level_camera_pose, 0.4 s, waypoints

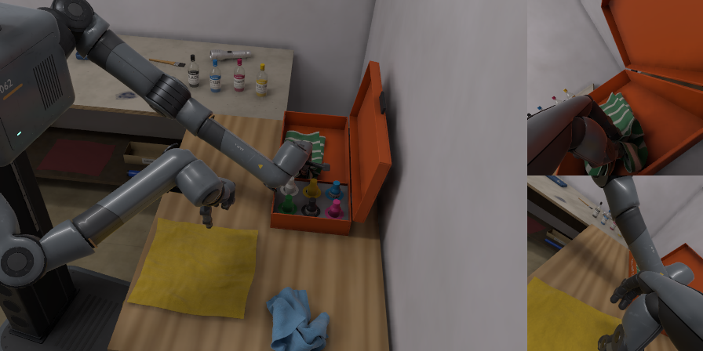R -82 892 841, 0 100 1, 31 -1 95, 52, tips 17 12 123, 27 81 124, 6 81 125, -13 40 66. L 164 998 1133, 14 96 22, -14 24 -96, 0, tips 16 -36 124, 24 -50 125, 6 -48 124, -14 -43 57. Base. Camera 1027, 3 67 74, 100 -4 0
R480723460500600501531499595052t500500500i500500500m500500500r500500500 L541749533514596522486524404000t500500500i500500500m500500500r500500500 B500500500

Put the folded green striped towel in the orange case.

Rm500501499r500500499 L541750534514596522486524404030t501511499i502479499m500479500r500503509
